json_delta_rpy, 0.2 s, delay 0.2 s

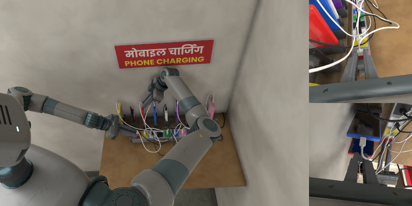R 676 16 1037, -14 52 -84, -93 -37 -7, 11. L 559 35 906, 37 -67 -64, -90 -44 -5, 15. Base. Camera -13 -384 1962, 59 29 -76, 38 -92 -6

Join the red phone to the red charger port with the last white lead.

{"right": {"position": {"x": 0.7, "y": 0.4, "z": 5.3}, "grip": 0.00}, "left": {"position": {"x": 0.9, "y": 0.0, "z": 6.0}, "grip": 0.00}}
